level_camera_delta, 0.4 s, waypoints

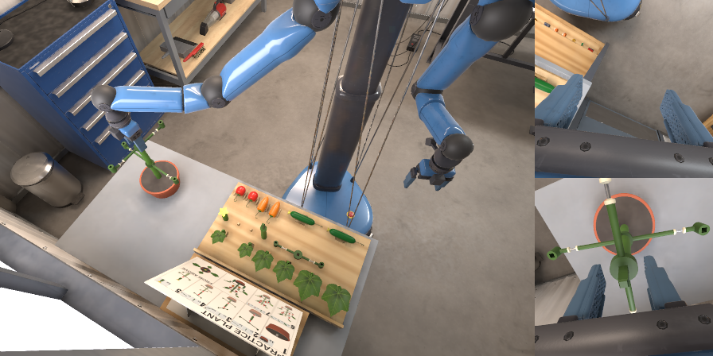R -478 851 624, 0 100 1, 82 0 -57, 48. L 519 914 483, 0 100 0, 99 0 -11, 94. Base. Camera 1158, -2 87 49, 100 2 0

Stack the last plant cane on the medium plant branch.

R524455477503483511500 L500500500 B500500500
